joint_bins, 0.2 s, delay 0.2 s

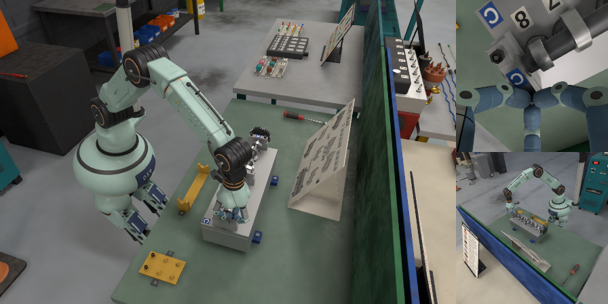R joints 23 34 78 4 60 -53, 525 -227 175, 0 0 -100, 88 48 0, 5, tips 0 -11 132, 9 5 132, -8 5 132. Torso joints 266. Base. Camera 714 -770 945, -26 70 -66, 94 33 -2

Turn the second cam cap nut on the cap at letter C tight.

128 128 128 128 128 211 8 128 128 128 128 128 128 128 128 128 128 128 128 128
